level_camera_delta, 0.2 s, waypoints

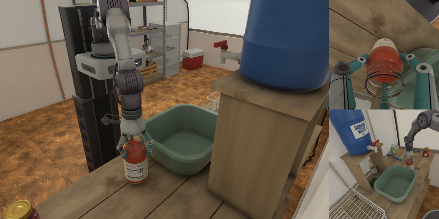R -92 450 553, 0 100 -1, 66 0 75, 67, tips 0 -39 123, 35 20 123, -36 21 123. Camera 589, 0 48 88, 100 -1 0

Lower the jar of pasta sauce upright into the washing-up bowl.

R503410504500500500486t500530490i459477478m541477479
